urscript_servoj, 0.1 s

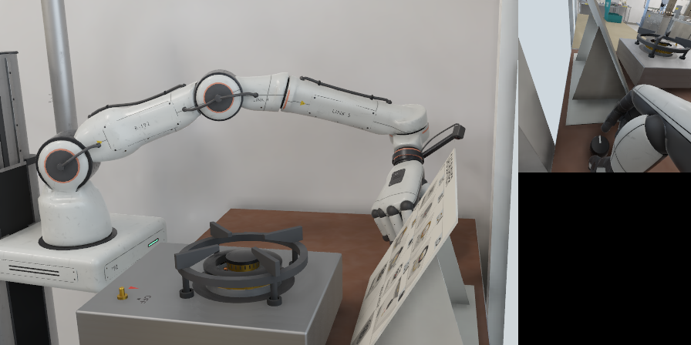R joints -22 63 44 -73 103 119, 818 118 38, 41 -13 -90, -36 -93 -4, 29, tips 21 31 176, 22 102 178, 9 62 105, -14 57 94, -30 56 85. Torso joints 439. Base. Camera 950 -1118 514, -36 90 -24, 93 36 -4
servoj([-0.3914, 1.0980, 0.7738, -1.2774, 1.8008, 2.0694])
rq_move(200)
set_thumb([0.021, 0.031, 0.176])
set_index([0.022, 0.102, 0.178])
set_middle([0.009, 0.062, 0.105])
set_ring([-0.014, 0.057, 0.094])
set_little([-0.030, 0.056, 0.085])
set_torso([0.439])
set_base([0.000, 0.000, 0.0000])

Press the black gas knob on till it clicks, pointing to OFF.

servoj([-0.3909, 1.1125, 0.7777, -1.2689, 1.7785, 2.0919])
rq_move(201)
set_base([0.000, 0.000, -0.0001])
